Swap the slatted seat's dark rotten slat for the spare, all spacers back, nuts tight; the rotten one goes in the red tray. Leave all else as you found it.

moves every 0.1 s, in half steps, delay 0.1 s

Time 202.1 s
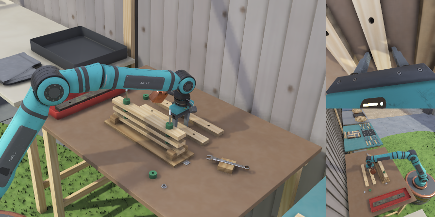C531 R526763644500600500429500429054

hold
R498494500
R498482500
R498462500
R498432498
R495404497
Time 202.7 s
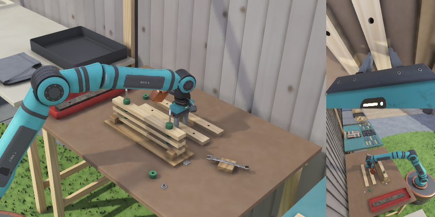C531 R526761644500600500429500430043

R493380493
R488366489
R484360486
R479362481
R472366474
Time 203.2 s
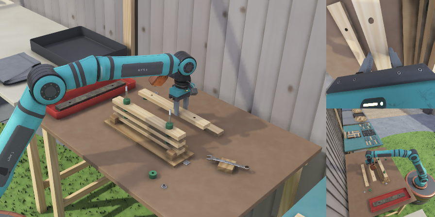C531 R525738642500600500429500430043

R462370463
R449380451
R437394440
R425416426
R418440417
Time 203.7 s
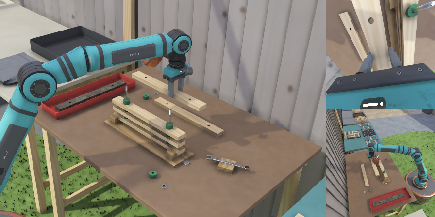C531 R515711633500600500429500430043

R417468415
R423490424
R442506444
R461512463
R477514479
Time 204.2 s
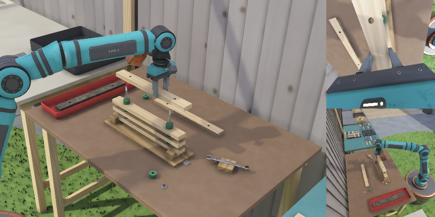C531 R501707618501600500429500430043

R486512488
R491508495500498500500
R495504497
R496502499
hold
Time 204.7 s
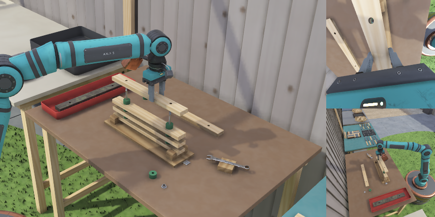C531 R499710616500600500429500429043

hold
R498496500
hold
hold
R496502501
R496508501
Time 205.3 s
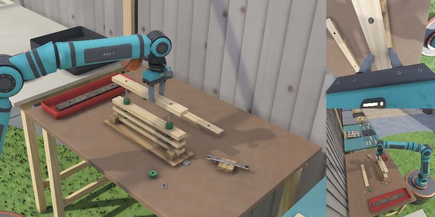C531 R499710616500600500429500429043

R496514501
R498514498
R498512498
R498510498
R496508501
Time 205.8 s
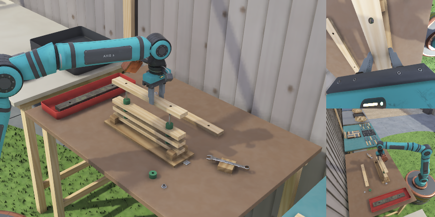C531 R499713616500600499429500429043

R496504501
hold
hold
hold
R498510498
R498526498
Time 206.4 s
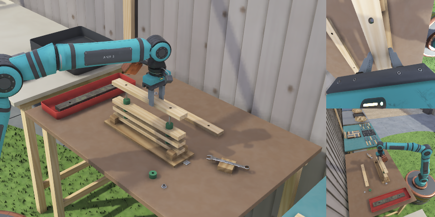C531 R499715616500600500429500429043

R498546498
R496554499
R496550501
R496538501
R498524500
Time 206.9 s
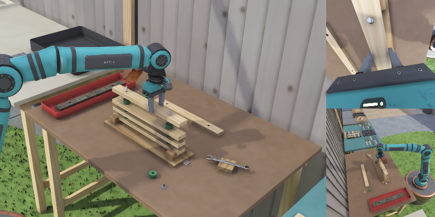C531 R499724616500600499429500429043

R498516498
R498510498
hold
R496500501
hold
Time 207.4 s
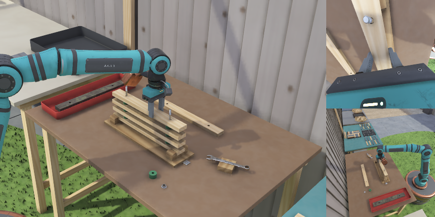C531 R499728616500600500429500429043

hold
R498498498500500500519
hold
hold
hold
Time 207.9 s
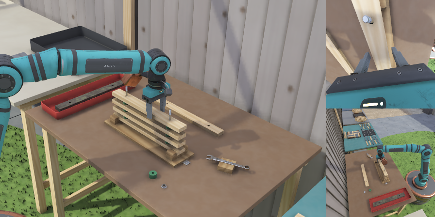C531 R498728616500600500429500429062

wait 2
R498482500
R497466496
R497446480
R496440458
R497450422
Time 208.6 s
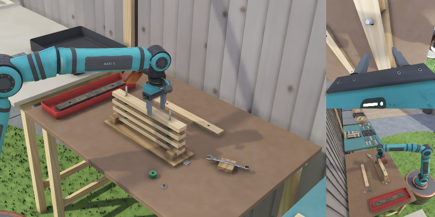C531 R499723615500600500429500429062

R497468393
R496490371
R495506365500502500484
R496522367
R496534369
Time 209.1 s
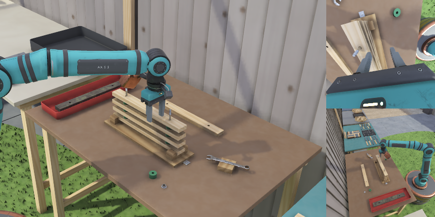C531 R498719592500600500429500429046

R497552377
R496568385
R497586404
R495600422
R496604446
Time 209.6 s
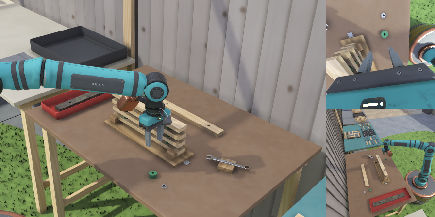C531 R498735567500600500429500430046

R495596466
R498576482
R497554492
R497532496
R498520498
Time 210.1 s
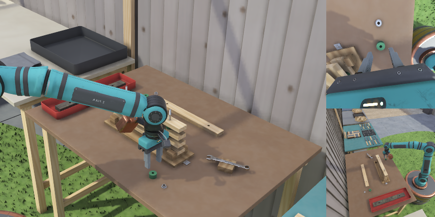C531 R497750563500600500429500430046

R498512498
hold
R498502498
hold
hold
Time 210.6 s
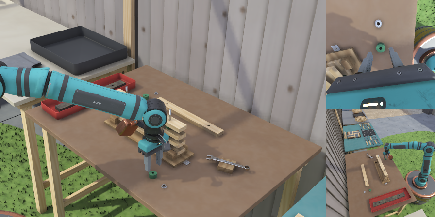C531 R497753563500600500429500430046

hold
R498514500
R498528500500498500500
R498540500
R498538498
R498532498
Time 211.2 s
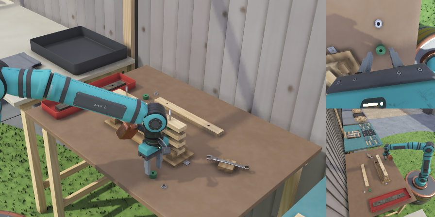C531 R497758563500600500429500429046

R498522498
R498514500
R498508500
hold
hold
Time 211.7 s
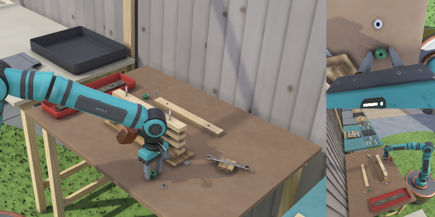C531 R497762563500600500430500429046

hold
hold
R498496498500500500474
hold
hold
hold
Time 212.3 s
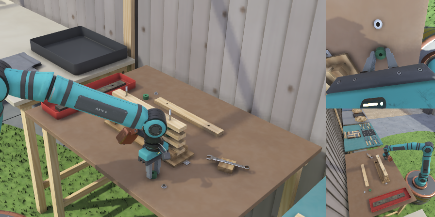C531 R497762562500600500430500429029

R498488500
R498474500
R498446500
R498416502
R499388506
R501372510
